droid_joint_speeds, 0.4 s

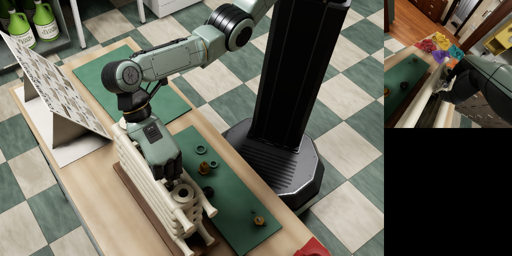R joints 26 55 50 37 -98 -76, 750 -189 261, 0 0 -100, 53 85 0, 19, tips 20 31 149, 20 85 150, 8 52 90, -14 48 79. Torso joints 792. Base. Camera 1227 76 1126, -56 -23 -79, -38 93 0

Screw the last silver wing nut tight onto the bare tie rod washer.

[-0.03, 0.32, -0.67, 0.01, -0.02, -0.59, 1.00, 0.008, 0.070, -0.029, 0.015, -0.088, -0.028, 0.000, 0.000, -0.011, 0.000, 0.000, -0.010, 0.000, 0.000, 0.000, 0.000]
